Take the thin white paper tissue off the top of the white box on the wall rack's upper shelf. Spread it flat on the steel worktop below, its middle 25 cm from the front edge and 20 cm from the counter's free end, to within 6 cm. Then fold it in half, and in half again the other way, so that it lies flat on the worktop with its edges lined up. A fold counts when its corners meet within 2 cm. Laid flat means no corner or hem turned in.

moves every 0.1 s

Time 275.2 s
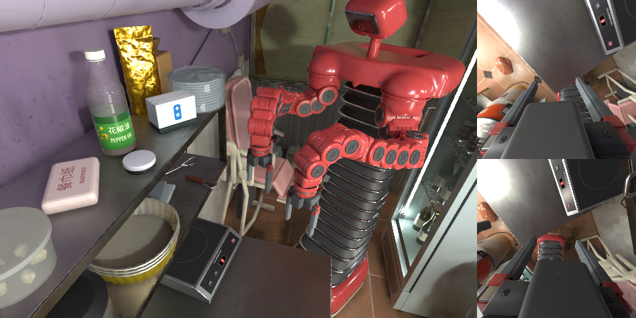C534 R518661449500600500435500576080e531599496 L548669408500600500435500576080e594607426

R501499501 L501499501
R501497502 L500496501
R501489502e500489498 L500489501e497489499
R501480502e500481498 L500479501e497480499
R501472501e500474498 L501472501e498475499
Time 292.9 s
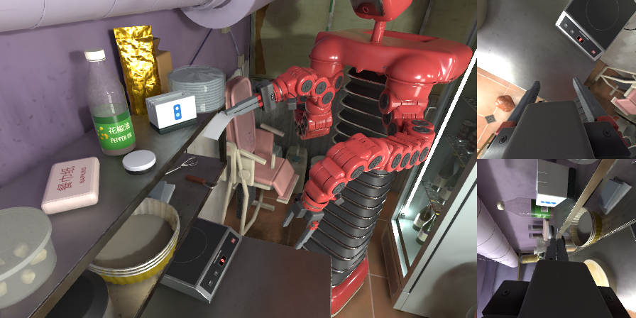C534 R492585429415527455524596514002e570606477 L539665393471596508468483593069e600604416

R521569489504484493500 L494517487500518517500e518526482
R521570492504485494500 L498517490500518517495e518523483
R520571495504486495500e520541511 L502517493501518516500e520526484
R519571497504486495500e515542511 L505516497500518516500e520534486
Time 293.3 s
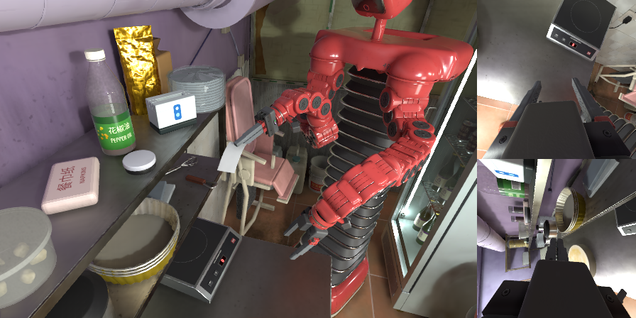C534 R499608426426535442527594523002e578619481 L538671390457589516492478597064e606612411

R519572499504487496500e513544512 L508518501501518516500e519538489
R518569499504487496500e511543513 L510516504500518516495e522535490
R518570500503487496500 L514517508501518516500e524530490
R519571501503487496500e506544518 L518518512501518516497e527527492
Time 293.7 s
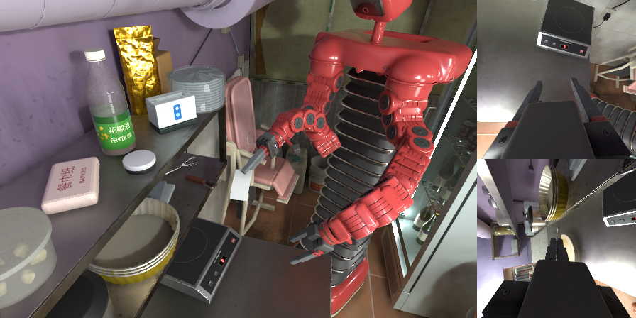C534 R504632425437540433526592530002e583633486 L542677390446580527516478596056e613624407

R520570500503487497500e505542519 L521517515501518516500e528525493
R520570500504486497500e502542520 L524517519501518516500e529525495
R520570499504485497500e497545521 L527517522501518516500e530523497
R521570498503484497500e494544522 L530516525501518516495e532520497
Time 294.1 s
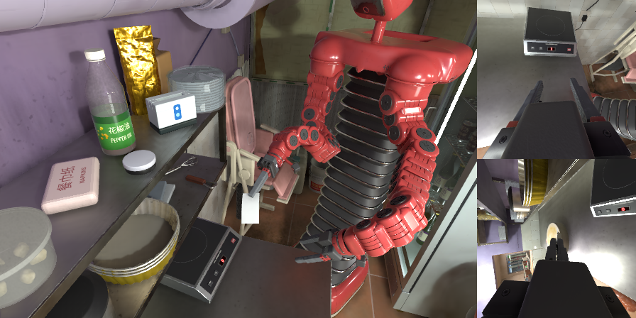C534 R511655424450545426524589538002e585647492 L549683396439569539538482591051e623633406

R522570498503483497500e493543522 L533516528501518516500e533515498
R524570497503482497500 L536516532501518516500e534514498
R525568496503480498500 L539517534501519516500e533512499
R526567495502479498500 L539516535501518516496e531511499
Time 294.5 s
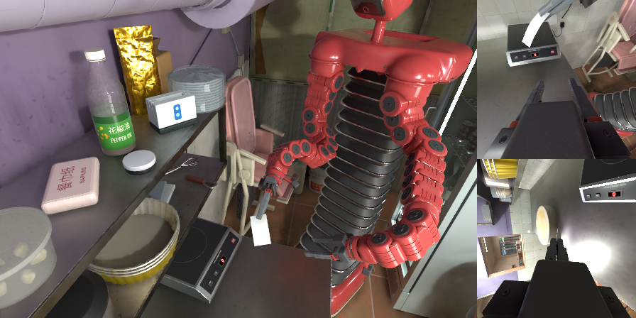C534 R517676422464548420519588544002e583661500 L559688404437559551556489582051e634638406

R525561494502479499500 L538516533501517514500e526512499
R523555495502481499500 L533514530501515512500e519510496
R517541497501485499500 L526510523500512509500e513505497
R512528498501489499500 L518506517500509506500e506502495
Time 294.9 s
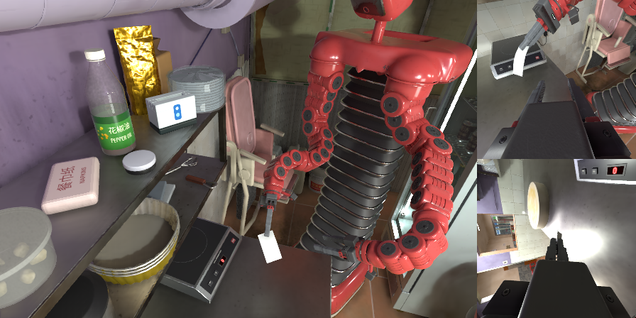C534 R525696420484550415509587549002e578671505 L571694414439548563571499570047e642641406

R506514500 L510502511e502500496
L505500506500503502500e500500498
L502499503
hold
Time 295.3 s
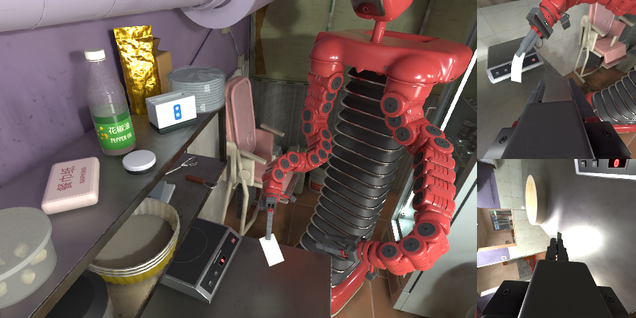C534 R526699420487550414508587550002e576673506 L573695416440547565574500568047e644641405

R501499501
hold
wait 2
R500499500 L501498503
hold
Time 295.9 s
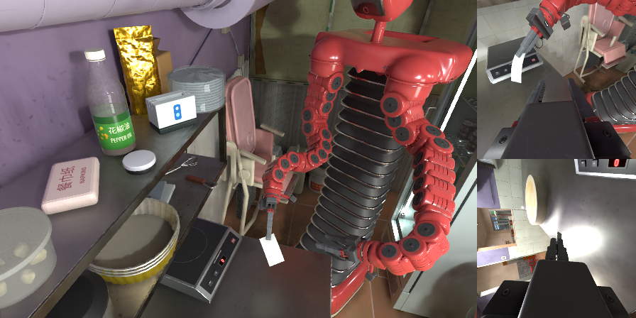C534 R527699420487550414508586550002e576673506 L573694416440547565574500568047e643641405

L501497503
hold
hold
hold
L500499502
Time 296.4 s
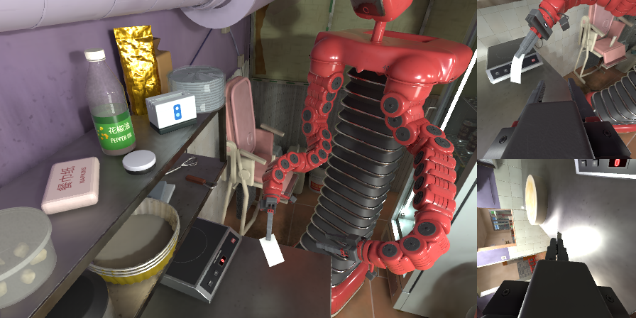C534 R526699419487550414508586550002e576673506 L573694416440547565574500568047e644640405

R500502502 L500502502
R500508502e498509500 L500508502e498510499
R500516502e498518500 L500517502e498519499
R499525501e498526500 L500525502e498527499
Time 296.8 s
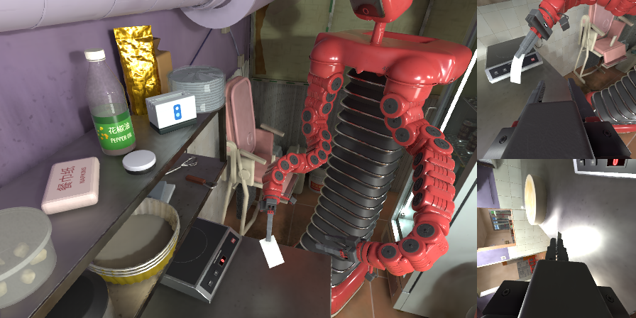C534 R527701419487550414508586550002e576675506 L573697416440547565574500568047e643643405

R499531501e498531501 L500532501e497533500
R500531501e498530501 L500531501e498533500
R500528502e498528500 L500529501e498531500
R500525502e499526500 L501525501e499528500
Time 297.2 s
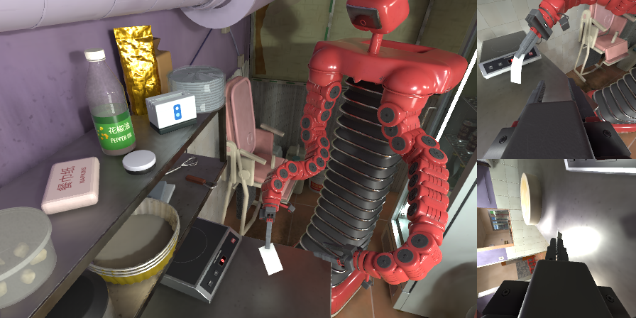C534 R526712419487550415508586550002e576685506 L573707416440547565574500568047e643653405

R500523502e498525499 L501523502e499526499
R500523501e498525499 L501523502e499525499
R500523501e498525499 L500523502e499525499
R500524501e499526499 L500524501e498526499
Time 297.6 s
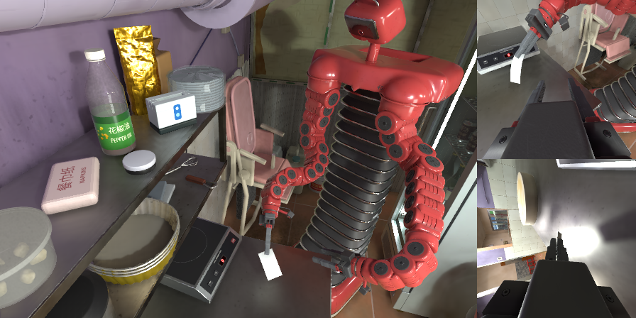C534 R526720419487550414508586550002e576693506 L573715416440547565574500568047e643661405

R500526501e499527499 L500525501e498528500
R500526501e499527499 L500526501e499528500
R500522501e499526499 L500522502e499526500
R500515502e499520498 L500516502e500519500
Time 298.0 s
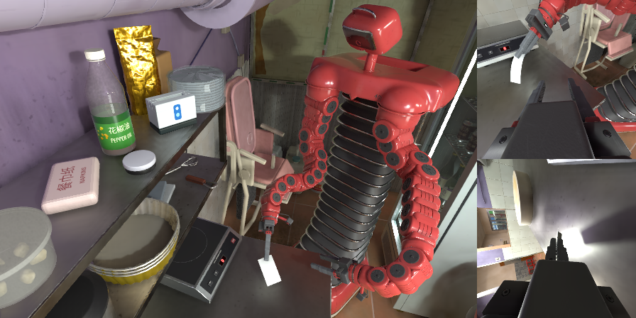C534 R526729419487550414508586550002e576702506 L573724416440547565574500568047e643670405

Le500511500
L501502501
hold
hold
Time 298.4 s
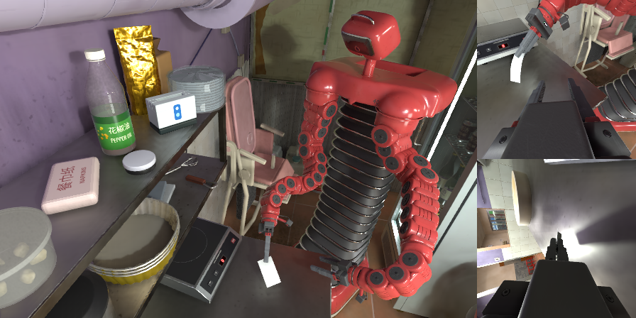C534 R526731420487550414507587550002e576705506 L573726416440547565574500568047e644672405

hold
R500504503
R499509505
R498517508
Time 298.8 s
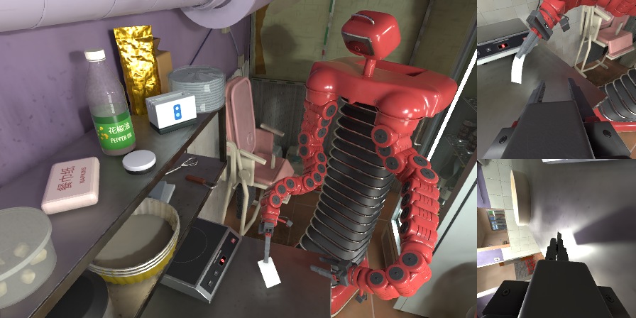C534 R526733420487550414508586550002e576705506 L573726416440547565574500568047e644672405

R496523510
R496526512
R495527512
R497525512
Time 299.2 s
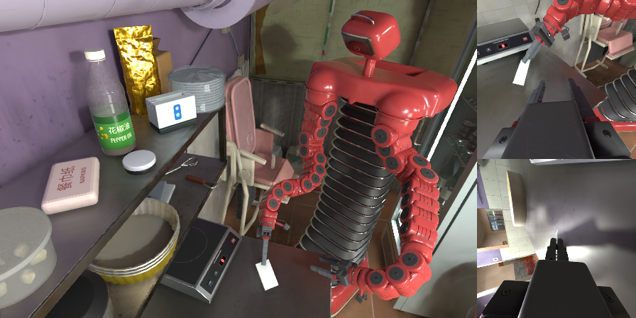C534 R525740423487550414507587549002e575710509 L573726416440547565574500568047e644672405

R497523510
R498518508
R498511506500500500510
R498504503500500500506
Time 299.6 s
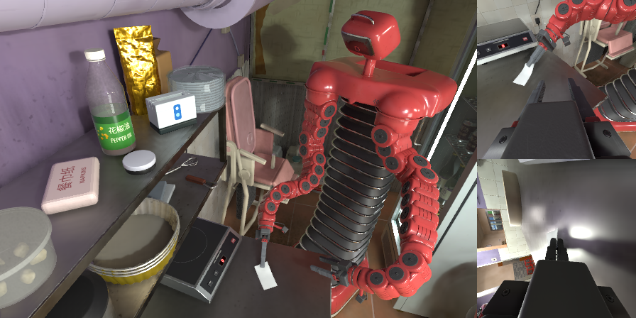C534 R524747426487550414508586550002e574713512 L573726416440547565574500568047e644672405

R499498501500500500512
R499495499
R499494498500500500519
R500493498
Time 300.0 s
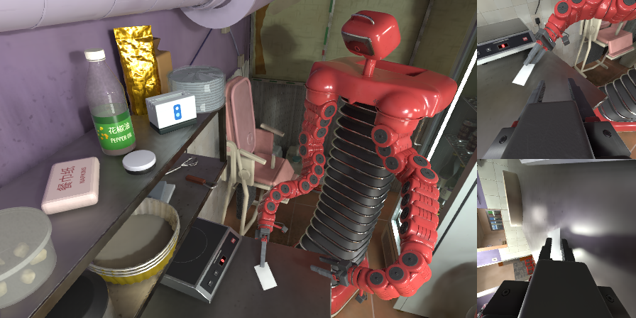C534 R524746425488550414508587550019e574713512 L573726416440547565574500568047e644672405

R500495499
R501496503502500500500
R501497507505500500500
R502497514509500499500
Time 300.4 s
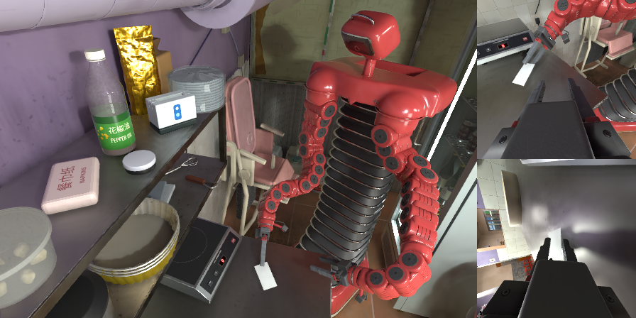C534 R524745426487553416507585552024e574712511 L573726416440547565574500568047e644672405

R503499518512500498500
R503500518512500498500
R502499516510500498503
R501496510509498499500
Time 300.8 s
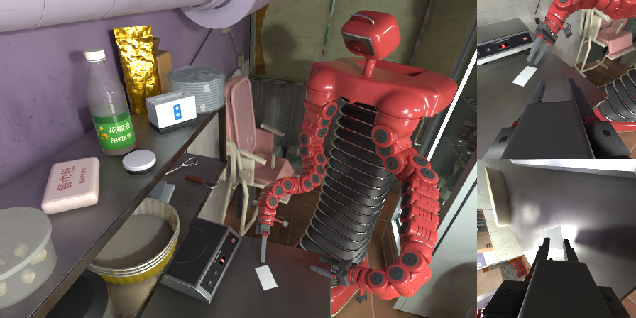C534 R524745431488563423509578562027e575709510 L573726416440547565574500568047e644672405

R501491505510496500508
R501484501513493502500
R500479500516491503508
R501480498518489505500
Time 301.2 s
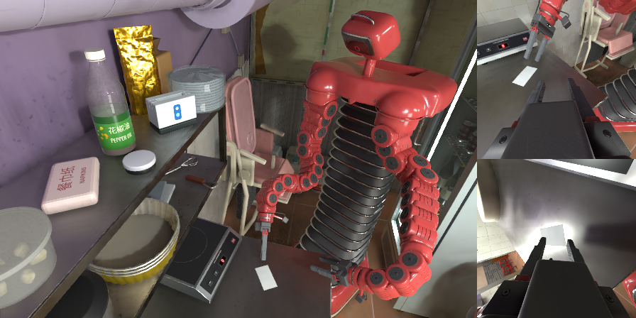C534 R525740431493574433502568574043e571703506 L573726416440547565574500568047e644672405

R501485496519489507508
R501490492518490509500 L500498502
R503495489518491510507
R504500487517492512500
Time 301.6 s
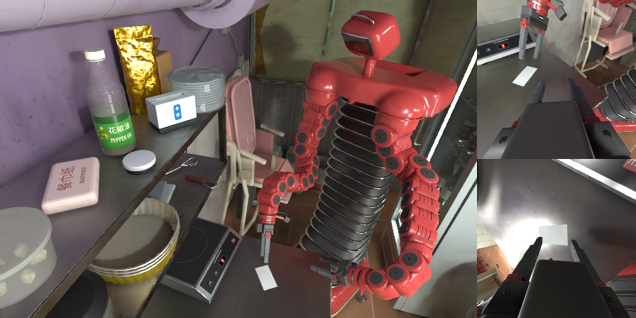C534 R525738429492584447489553584058e565696497 L573726416440547565574500568047e644672405

R504501486517492513508
R505504486517492514500
R504505485517492514508
R505507485516493514500
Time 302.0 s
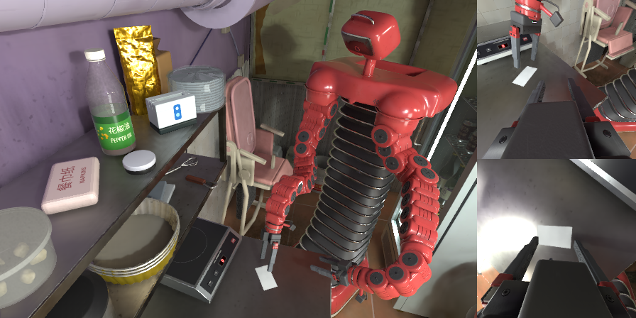C534 R527740423482592465473530592074e566690487 L573726416440547565574500568047e644672405

R504508486516494513505
R503511489517496512500
R502511491516498511500
R502512496514500508500
